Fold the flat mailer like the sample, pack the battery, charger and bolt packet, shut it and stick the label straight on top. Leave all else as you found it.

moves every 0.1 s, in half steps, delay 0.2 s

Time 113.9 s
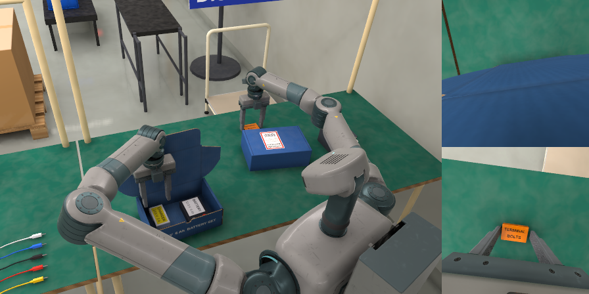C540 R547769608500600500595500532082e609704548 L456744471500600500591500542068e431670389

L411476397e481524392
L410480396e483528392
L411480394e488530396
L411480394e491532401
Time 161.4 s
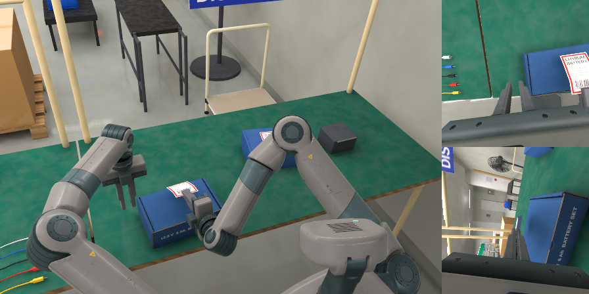C540 R479730466460525588511597478000e553661453 L437733454500600500591500542020e424665370

hold
hold
hold
hold
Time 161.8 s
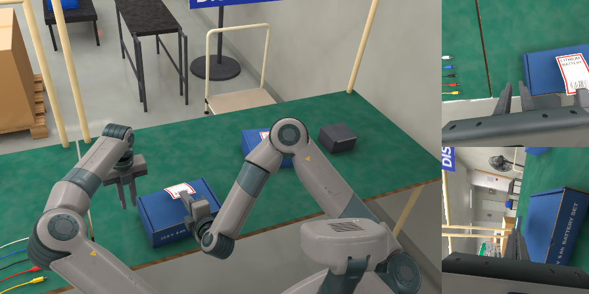C540 R478730465460524588510597478000e552661453 L437733454500600500591500542020e424664370

R506498501
hold
R506498503
hold
R504498500
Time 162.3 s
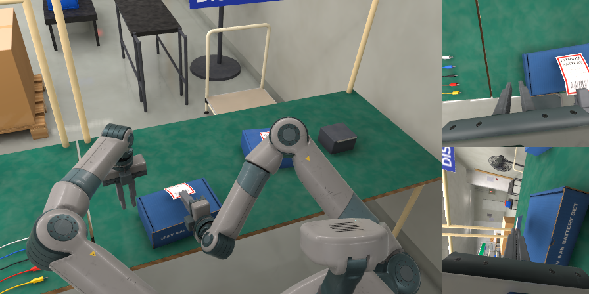C540 R479730466459524588511597478000e553661453 L437733454500600500591500542020e424665370

hold
hold
R502522498 L533504532
R502544496500498500500 L565510564
R505556494 L594514593e563504604
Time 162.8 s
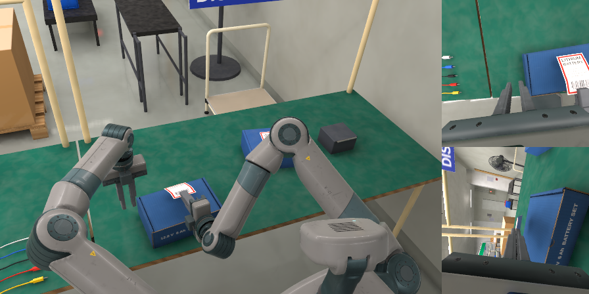C540 R479730466460524588511597478000e553661453 L437733454500600500591500542020e424665371

R509554495 L605518603500498500500e574506613
R509544491 L609524599e578510610
R508540487 L613534589e575518603
R506536487 L614550575e572524595
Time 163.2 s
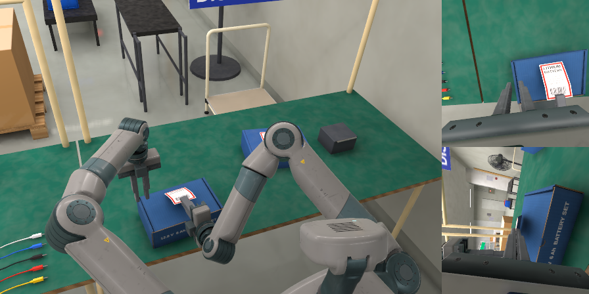C540 R479738465459524588511597478000e550666454 L448735466500600499591500542020e431665383

R505532489 L610558563
R505522493 L584546542
L550526522
hold
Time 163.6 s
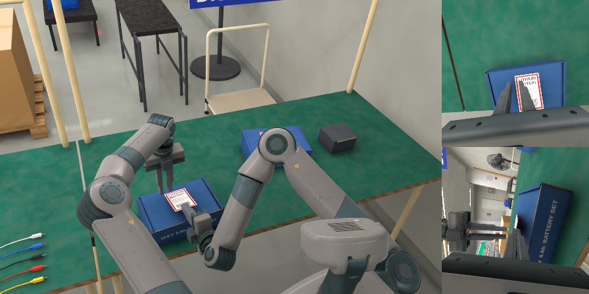C540 R480744463459524588511597478000e546671454 L467743480500600499590500543020e444668400

hold
R502498498
hold
hold
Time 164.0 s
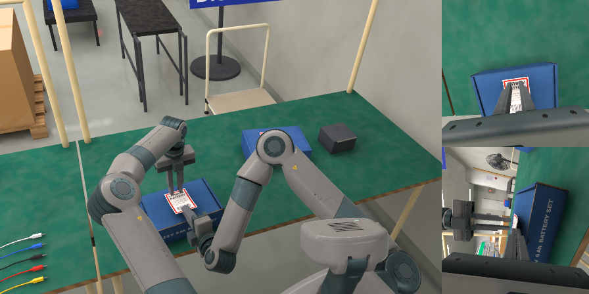C540 R480745463459524588511597478000e545672454 L471745482500600500590500543020e445669401

hold
L504498500
L504496500
hold
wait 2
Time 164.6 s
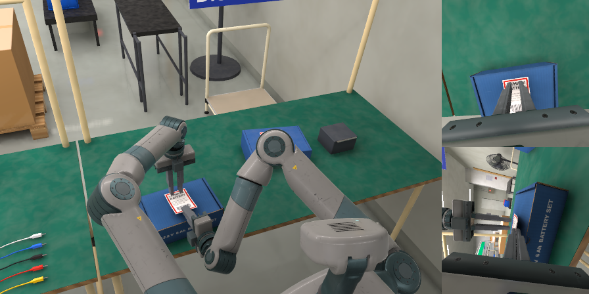C540 R480745463459524588511597478000e545672454 L471745482500600500590500543020e446669401

L502510498
L502520498
L502532498
L502532500
L504524500
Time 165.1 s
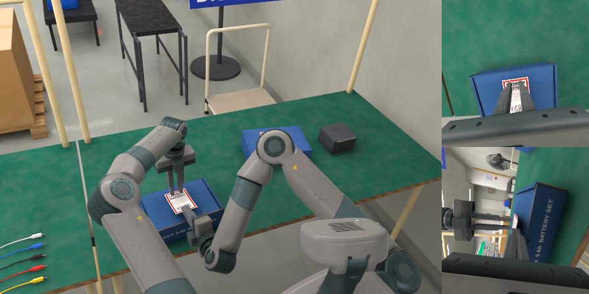C540 R480745463459524588511597478000e545672454 L471747482500600500590500543020e445670401

hold
hold
L502514498
L502514498498500500500
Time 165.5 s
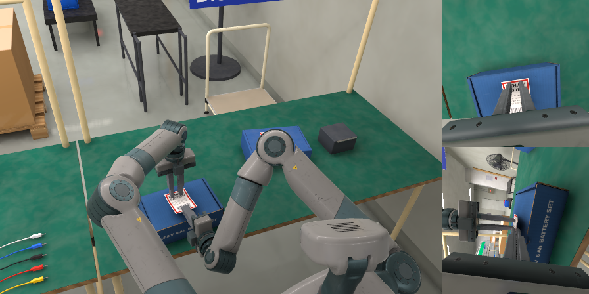C540 R480745463459524588511597478000e546672454 L471749482500600501590500543020e445671402

hold
R502498498500500500510
R502496498500500500508
R502494498500500500512
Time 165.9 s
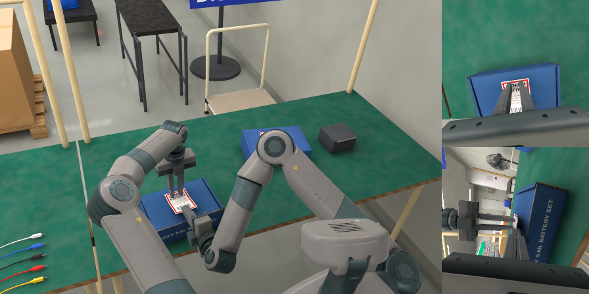C540 R480745463459524588511597478000e546672454 L471749482500600501590500543020e445671402

R502492498
R504490496
R512488481
R523484460e490486481
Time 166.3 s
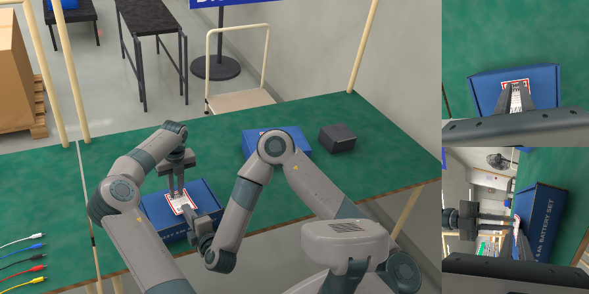C540 R480745463459524588511597478012e546671454 L471749482500600501590500543020e445671402

R532474435e479462453
R537464424500500500506e477450441 L504510496
R534458431e484448444 L507492489
R528456447500500500505e496448451 L513476475
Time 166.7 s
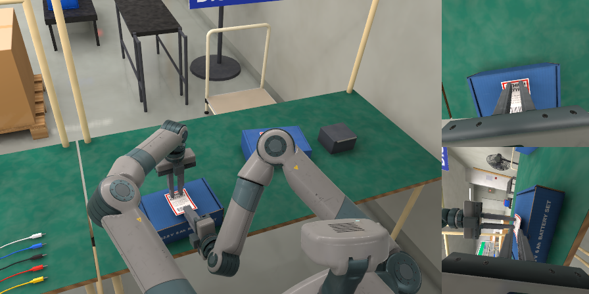C540 R483742457458524588511597478012e544667449 L471749482500600501590500543020e445671402

R522454462e505450460 L523480454
R518452466500500500506e509446459 L531490441
R518452468e510448463 L528514449
R515456472e511448459 L518530468
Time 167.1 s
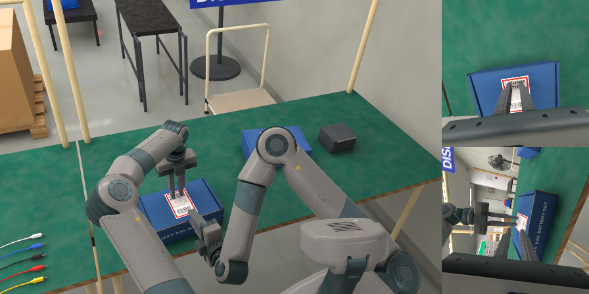C540 R487736449458524587511597478024e543660443 L472747480500600500590500543020e444669400

R512468481e510460469 L508526487
hold
hold
L502514496
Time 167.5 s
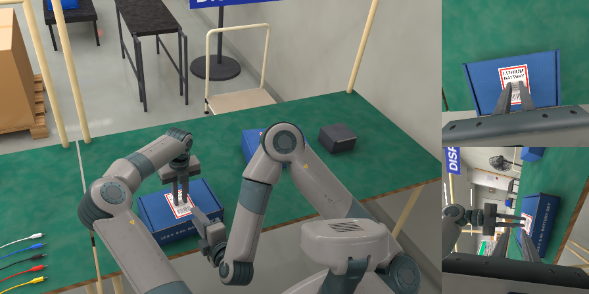C540 R489729444458524588511597478030e545651436 L475749473500600501590500543020e441667396

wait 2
L508492487
L513474475
L524478452e495478477
L531490441e489478473
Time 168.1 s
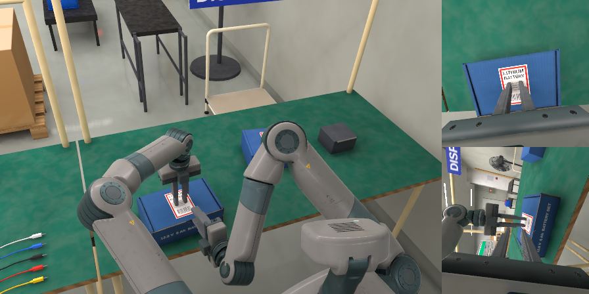C540 R489729444458525588511597478030e545650436 L476749473499600501590500543020e441667396

L526516449e488492483
L518532470
L507530489
hold
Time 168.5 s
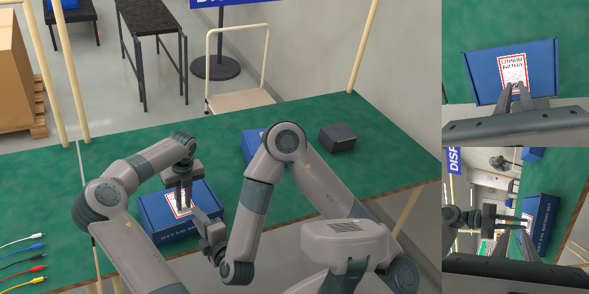C540 R489729444458524588511597478030e545650436 L479748465500600500590500543020e439664392

hold
hold
R502500500 L502478496
L498442496498500500505
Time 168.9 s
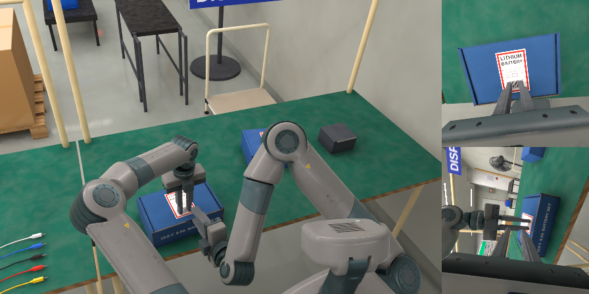C540 R489729444458524588511597478030e545650436 L480749464499600501590500543020e439664392

L483410488e501466474
L464392478500500500508e493460459
L440406465e476470445
L420426459500500500508e463484437
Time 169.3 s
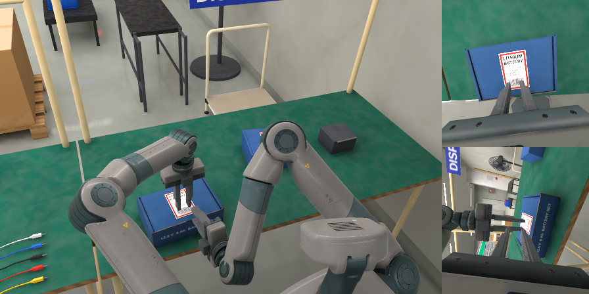C540 R489729444458525588511597478030e545650436 L477739463500600500590500543034e439660388

L405442453e455492432
L401448450498500500509e455498432
L399448448e457498433
L405452451e463502437
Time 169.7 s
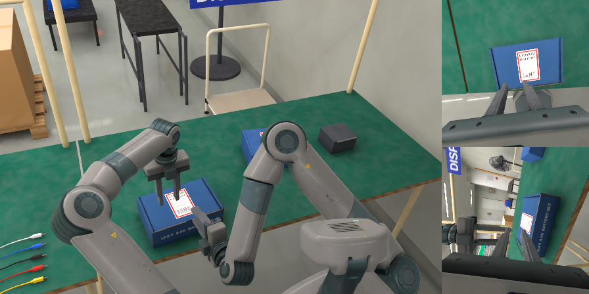C540 R489729444458525588511597478030e545650435 L466730458500600501590500543051e434658380

L430464464
hold
hold
hold
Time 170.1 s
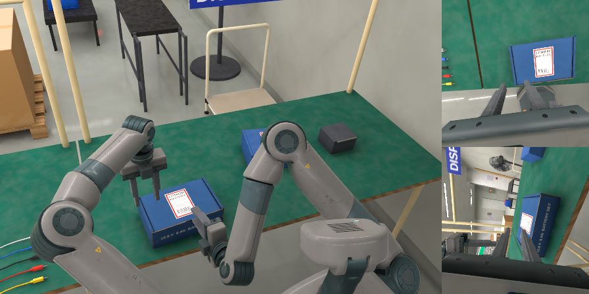C540 R489729444458524588511597478030e545651436 L451723450501600500590499543051e428657369

hold
hold
hold
L502498498
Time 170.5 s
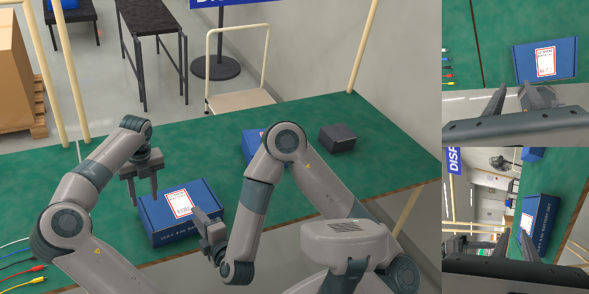C540 R489729444458525588511597478030e545651436 L451723450500600500590500543051e428657369

hold
hold
hold
hold
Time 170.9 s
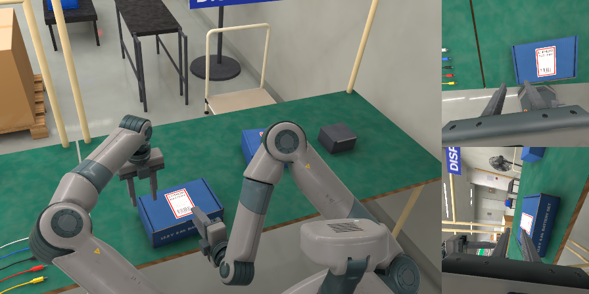C540 R489729444458525588511597478030e545651436 L450723450500600500590500543051e428657368

hold
hold
hold
hold
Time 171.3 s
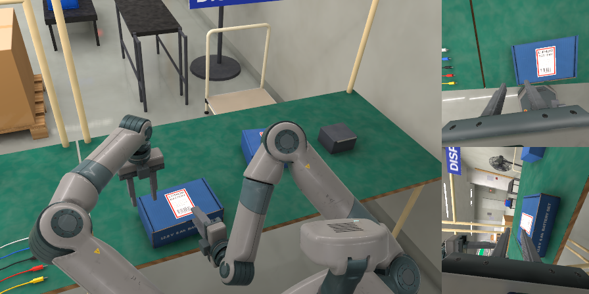C540 R489729444458525588511597478030e545651436 L450723450500600500590500543051e428657368

done
